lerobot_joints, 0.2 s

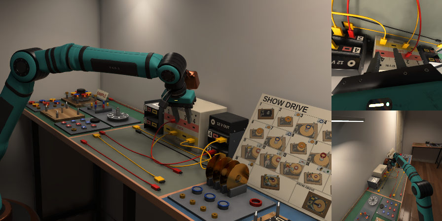R joints 70 25 66 26 83 -86, 447 -783 140, 44 6 -89, -23 97 -6, 36. Camera -761 -1619 576, 77 58 -27, 61 -79 3
{"j1.pos": 70.2, "j2.pos": 25.0, "j3.pos": 66.0, "j4.pos": 26.1, "j5.pos": 83.3, "j6.pos": -86.3, "grip.pos": 33}

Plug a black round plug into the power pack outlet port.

{"j1.pos": 68.5, "j2.pos": 21.8, "j3.pos": 71.5, "j4.pos": 28.2, "j5.pos": 86.8, "j6.pos": -95.6, "grip.pos": 33}
